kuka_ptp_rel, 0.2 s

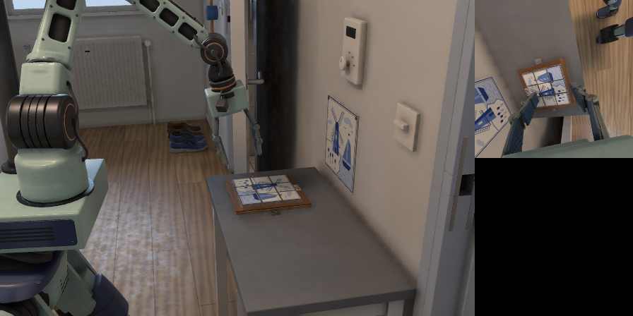R joints -85 34 -59 117 44 38 84, 426 273 152, 22 7 -97, -97 -10 -22, 79. Torso joints 363. Base. Camera 348 -938 631, 5 92 -38, 100 -6 -2

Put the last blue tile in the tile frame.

PTP_REL {A1 -1.74, A2 -8.47, A3 -0.66, A4 7.17, A5 1.89, A6 -6.87, A7 -4.73}
